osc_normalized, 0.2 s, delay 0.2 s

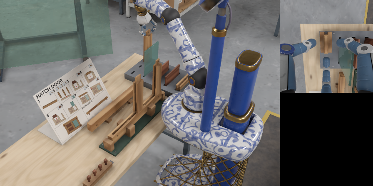R 593 -327 237, -1 -35 -94, -85 50 -17, 50, tips 0 -33 146, 28 17 146, -28 16 146. Base. Camera -423 1317 1286, 42 -65 -63, -84 -54 0

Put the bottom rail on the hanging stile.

[-0.001, 0.001, -0.105, 0.000, 0.000, 0.000, 0.29, 0.000, 0.004, 0.004, 0.000, -0.001, 0.007, -0.001, 0.000, 0.008, 0.000, 0.000, 0.000]
